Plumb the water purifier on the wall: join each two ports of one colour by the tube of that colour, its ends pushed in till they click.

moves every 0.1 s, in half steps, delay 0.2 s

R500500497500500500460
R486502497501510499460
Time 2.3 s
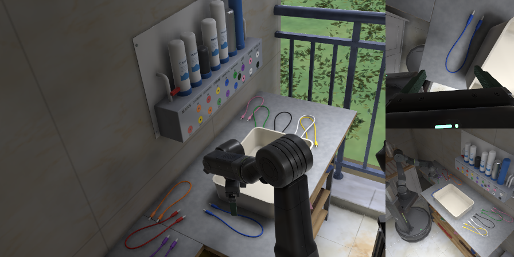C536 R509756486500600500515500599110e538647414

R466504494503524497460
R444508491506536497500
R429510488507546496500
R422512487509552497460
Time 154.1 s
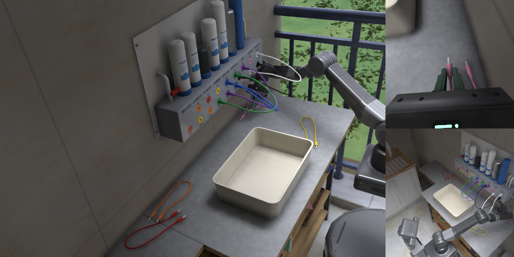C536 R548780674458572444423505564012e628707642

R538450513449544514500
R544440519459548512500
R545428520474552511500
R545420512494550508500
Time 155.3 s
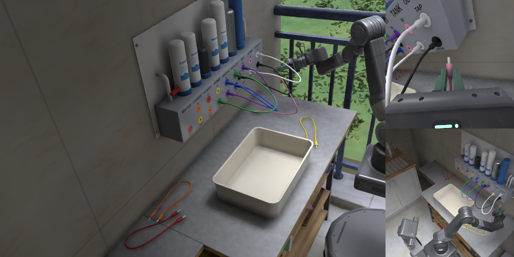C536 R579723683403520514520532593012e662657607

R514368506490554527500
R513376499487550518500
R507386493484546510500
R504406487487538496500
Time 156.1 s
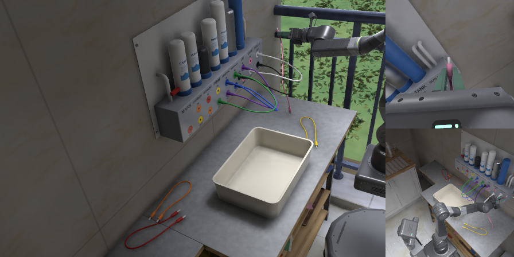C536 R585679681431519570569544557012e676644568

R536472471492520455500
R540486464486512452500
R533502451475504455500
R516526431456494470500
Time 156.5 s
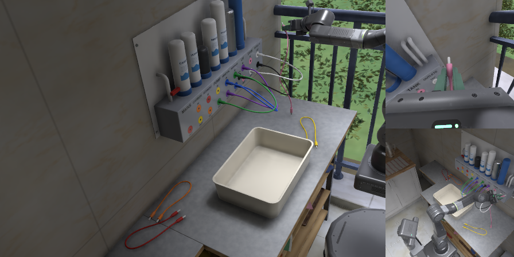C536 R592673675452544576587521544012e681644562

R498548415442488490500
R480554414435490511500
R465554419432498528500
R453558426433500535500
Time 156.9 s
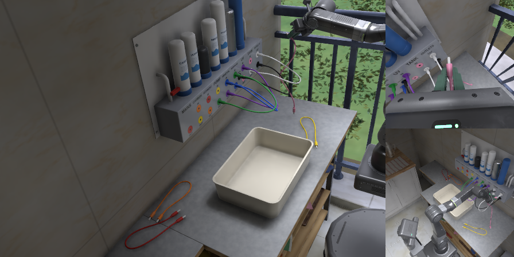C536 R593680660454570554587525542012e682644561

R440564430436494535500
R427572440449480533500
R420578450466466531500
R423576464487454524500
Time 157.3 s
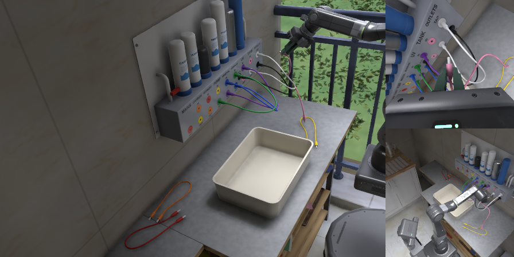C536 R579695642432572512572565525012e678644564

R431570478507446516500
R432560494515450510500
R432550505515460507500
R436538509513474504500
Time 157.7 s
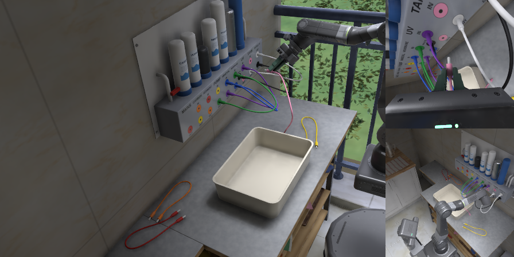C536 R565708637424563486552573545012e669646573

R443528511508486503500
R453520509504492501500
R462514510
R480506505501500501500
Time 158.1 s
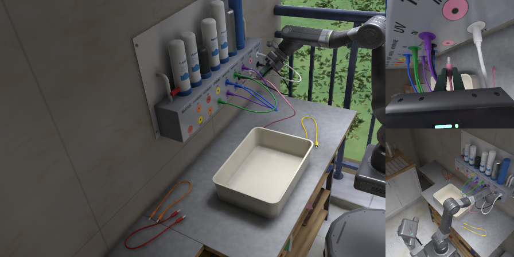C536 R550716639426563477540569560012e653651586

hold
R503498497
hold
hold
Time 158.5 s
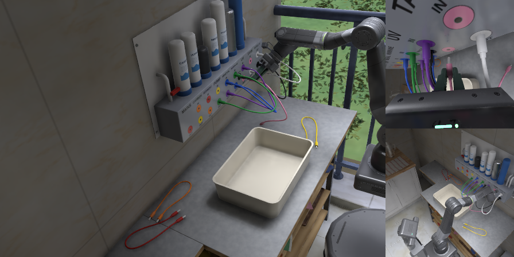C536 R547717640425562478540569560012e651652587

hold
R503500500
hold
hold
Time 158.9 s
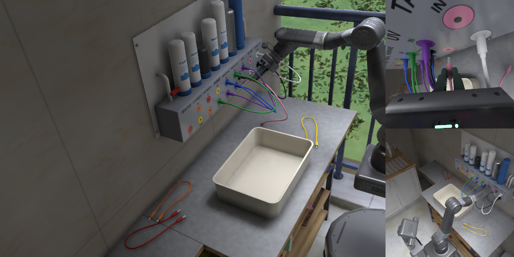C536 R547718640425563478540569560012e651652587

hold
R491496506
R480496511499500499500
R480498511
R486498508
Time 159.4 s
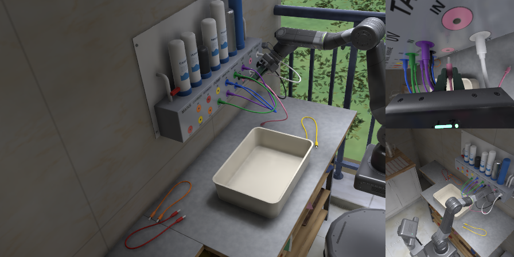C536 R545717642425563477540569560012e649653589

R490496507501500501500
R491498506
R489498506
R487498507500502503500
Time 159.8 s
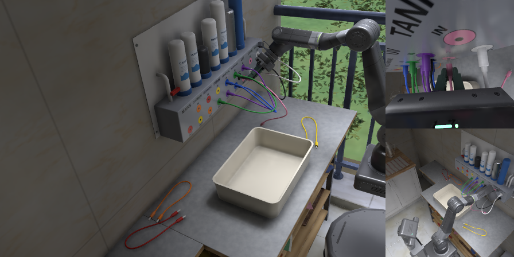C536 R542717644426563477540569560012e647655591

hold
hold
hold
R486498508503502503500
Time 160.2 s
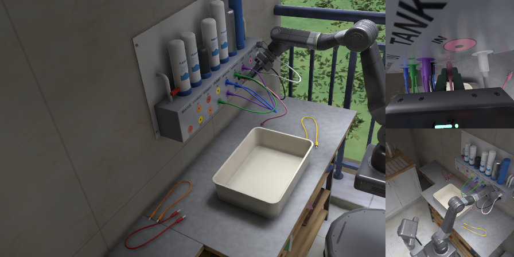C536 R541717645425562477540570559012e646655592

R479498513503504503500
R473496518503506506500
R473496518504506507500
R472496520
